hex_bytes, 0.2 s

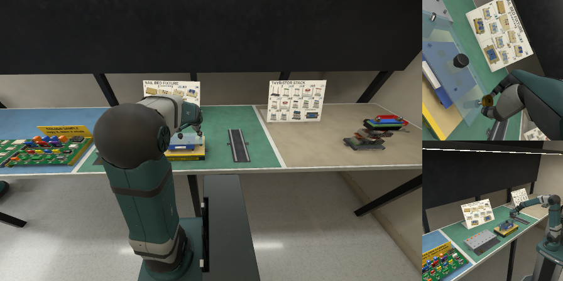R -63 502 600, 27 96 6, -23 0 97, 14, tips 15 27 124, 15 66 125, 6 45 63. Base. Head -92 43. Camera 648, 0 68 73, 100 0 0

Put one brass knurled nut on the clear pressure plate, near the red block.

800800800800800800FFF800800800800800800800800800800800800800800
